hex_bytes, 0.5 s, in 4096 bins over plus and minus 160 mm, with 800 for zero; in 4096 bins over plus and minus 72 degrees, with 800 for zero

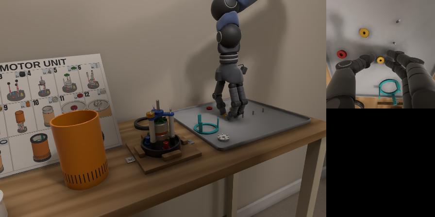R 218 281 737, 1 100 -1, 43 -1 -90, 27, tips 0 -25 176, 15 24 178, -15 23 178. Base. Camera 307, -2 32 95, 100 7 0

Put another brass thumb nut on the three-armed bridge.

80380A804800800800E2F8008348008007BF7FC8007C17FF800800800
